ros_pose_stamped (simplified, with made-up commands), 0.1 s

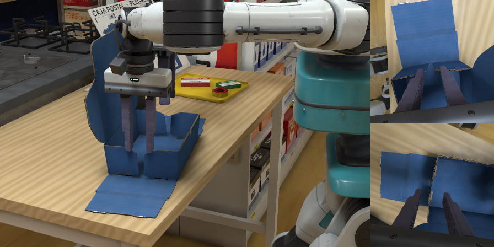R 443 -41 113, 1 0 -100, 0 100 0, 45. L 447 191 80, 2 0 -100, 100 0 2, 34. Base. Camera 136 1190 533, 19 -91 -36, -98 -21 -1
right_pose: {position: {x: 0.4429, y: -0.0410, z: 0.1133}, orientation: {x: 0.000, y: 1.000, z: 0.001, w: 0.006}}
right_gripper: {position: 0.0448}
left_pose: {position: {x: 0.4473, y: 0.1913, z: 0.0799}, orientation: {x: 0.709, y: 0.706, z: 0.007, w: 0.007}}
left_gripper: {position: 0.0338}
base: {forward: 0.0000, left: 0.0000, turn_left: 0.000}

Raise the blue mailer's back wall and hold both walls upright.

right_pose: {position: {x: 0.4456, y: -0.0951, z: 0.1103}, orientation: {x: 0.000, y: 1.000, z: -0.002, w: 0.002}}
right_gripper: {position: 0.0048}
left_pose: {position: {x: 0.4483, y: 0.1920, z: 0.0611}, orientation: {x: 0.709, y: 0.705, z: 0.000, w: 0.001}}
left_gripper: {position: 0.0376}
